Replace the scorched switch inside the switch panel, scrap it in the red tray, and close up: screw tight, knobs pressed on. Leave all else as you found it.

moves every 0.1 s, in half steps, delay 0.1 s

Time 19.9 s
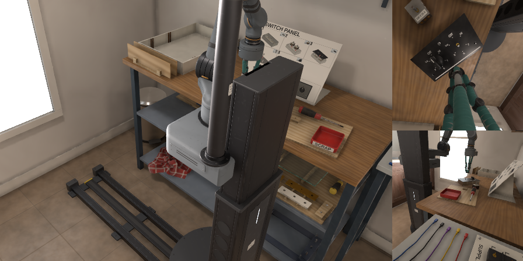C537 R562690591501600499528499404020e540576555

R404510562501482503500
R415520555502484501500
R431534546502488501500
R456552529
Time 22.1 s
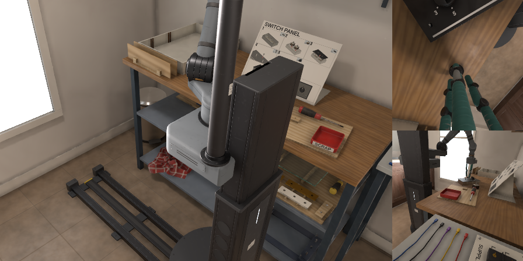C537 R537707608500600500541500409039e528586574

R523432495500504500500
R546448490499508502500
R573470485497514501500
R595488482498518499500
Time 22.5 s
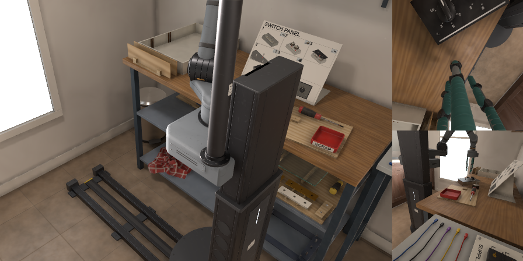C537 R544691606500600501538501407052e531579563

R604494481500520500500
R604494481500520500500
R598498481500518500500
R584506483498516499500
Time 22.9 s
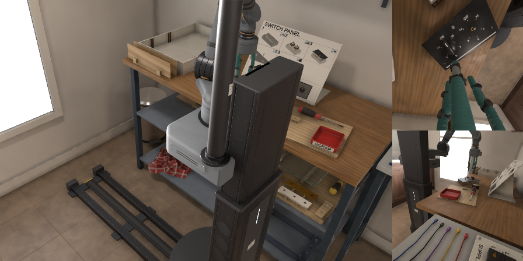C537 R566689602500600500523501403052e544580562

R555522489498510499500
R527536496501504498500
R507526498501502498500
hold
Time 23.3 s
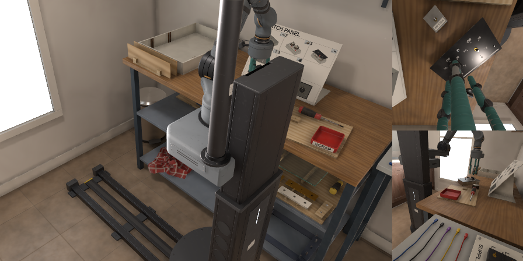C537 R577695600499600500517500401052e550582565

hold
hold
R500516500
R501532498
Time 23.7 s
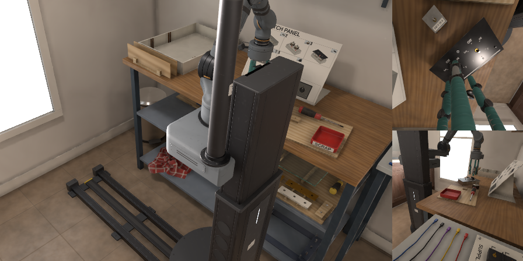C537 R577695600500600500517500401052e550582565

R501538498
R500534500
R498522499
hold
